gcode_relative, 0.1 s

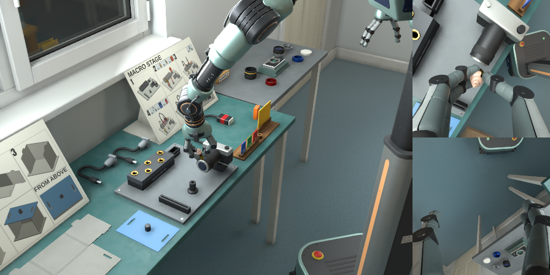R 479 -195 1029, 0 0 -100, 0 100 0, 126, tips 0 -75 146, 12 74 147, -12 74 147. L 123 613 864, 21 -18 -96, -30 -95 11, 5, tips 0 10 144, 12 -10 145, -12 -13 146. Base. Camera -1098 890 1744, 81 -19 -55, -23 -97 0

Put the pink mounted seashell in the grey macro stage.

T2 G91 G1 X-9.1 Y11.5 Z-15.2 A2.1 B-1.3 C0.6 S0.0
T2 M100 (thumb) 0.0 1.0 0.0
